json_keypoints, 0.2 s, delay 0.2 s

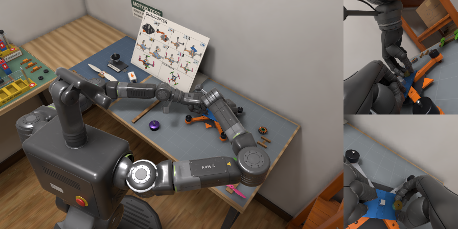R 541 -344 41, 0 1 -100, 89 -46 0, 11, tips 9 34 123, 24 61 125, 6 59 124, -10 40 58, -21 41 53. L 536 -265 34, 16 -58 -80, -21 77 -60, 0, tips 21 -44 80, 17 -50 125, 6 -43 74, -10 -40 66, -22 -38 60. Base. Camera -240 -455 935, 59 28 -76, 42 -91 0
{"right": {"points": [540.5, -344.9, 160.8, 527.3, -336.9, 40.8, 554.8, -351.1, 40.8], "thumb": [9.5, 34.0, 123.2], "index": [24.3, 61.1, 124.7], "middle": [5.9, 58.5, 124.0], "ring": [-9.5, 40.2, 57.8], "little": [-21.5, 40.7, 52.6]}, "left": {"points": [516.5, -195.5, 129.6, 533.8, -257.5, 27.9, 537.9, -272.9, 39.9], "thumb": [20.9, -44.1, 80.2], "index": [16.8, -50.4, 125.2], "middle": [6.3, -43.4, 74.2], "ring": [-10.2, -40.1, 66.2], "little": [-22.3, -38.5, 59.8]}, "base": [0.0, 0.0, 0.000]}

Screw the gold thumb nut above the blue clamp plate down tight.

{"right": {"points": [542.5, -342.8, 159.5, 527.4, -332.5, 39.5, 557.4, -353.1, 39.5], "thumb": [8.6, 31.0, 122.9], "index": [24.3, 63.0, 124.8], "middle": [7.0, 63.7, 125.0], "ring": [-9.7, 40.2, 58.3], "little": [-21.5, 39.7, 53.7]}, "left": {"points": [517.3, -197.2, 117.0, 533.7, -257.5, 14.1, 537.9, -273.1, 25.8], "thumb": [21.2, -43.8, 80.4], "index": [16.7, -48.9, 124.3], "middle": [6.3, -43.5, 74.8], "ring": [-10.2, -39.8, 66.6], "little": [-22.2, -38.4, 60.1]}, "base": [0.0, 0.1, 0.000]}
